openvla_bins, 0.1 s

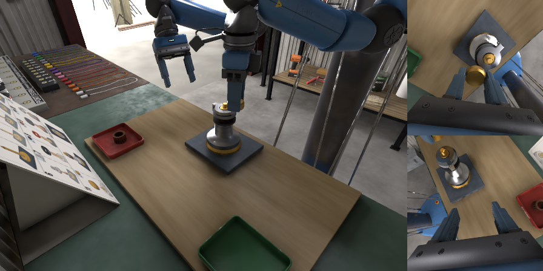R -69 -162 680, 27 96 7, -91 27 -32, 66. L 75 -80 542, 3 80 59, 29 -58 76, 39. Base. Camera 441, -3 -80 -60

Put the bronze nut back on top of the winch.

125 127 131 127 128 129 178 123 124 134 128 128 128 79 128 128 128
